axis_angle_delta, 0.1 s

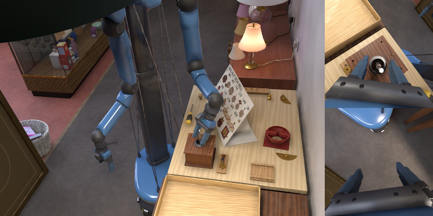R 132 -449 726, 0 0 -100, 98 22 0, 94. L 475 -30 943, 0 -49 -87, -100 2 -1, 57. Base. Camera 1471 -738 2111, -70 37 -61, 53 84 -10

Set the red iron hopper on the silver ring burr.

left position: 0.0 0.0 3.7; rotation: -0.06 0.92 -0.39 0.1
base: 0.0 0.0 0.0
